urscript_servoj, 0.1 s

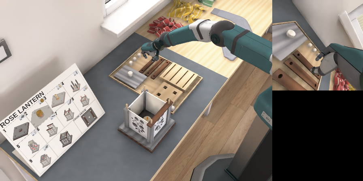R joints 87 86 47 9 -16, 99 -739 64, -17 -4 -98, 27 -96 -1, 16, tips 15 25 125, 15 69 125, 6 44 74. Torso joints 780. Base. Camera 849 151 1197, -38 -51 -77, -80 60 -1
servoj([1.5241, 1.5012, 0.8214, 0.1586, -0.2870])
rq_move(212)
set_thumb([0.015, 0.025, 0.125])
set_index([0.015, 0.069, 0.125])
set_middle([0.006, 0.044, 0.074])
set_torso([0.780])
set_base([0.000, 0.000, 0.0000])

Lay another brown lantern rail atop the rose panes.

servoj([1.5292, 1.5798, 0.7109, 0.1807, -0.2882])
rq_move(213)
set_thumb([0.014, 0.025, 0.124])
set_index([0.015, 0.068, 0.125])
set_middle([0.006, 0.044, 0.075])
set_base([0.000, 0.000, -0.0003])
